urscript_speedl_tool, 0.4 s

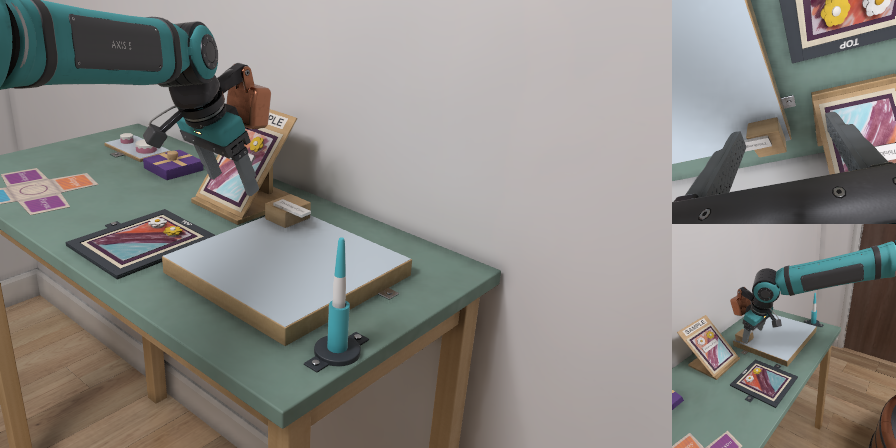R -151 429 1059, 25 93 27, -73 0 68, 82. Camera 514, 2 43 90, 100 -4 0

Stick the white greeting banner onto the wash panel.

speedl(in_tool([-0.088, -0.104, 0.031, -0.01, -0.01, 0.00]), a=5)
rq_move(64)
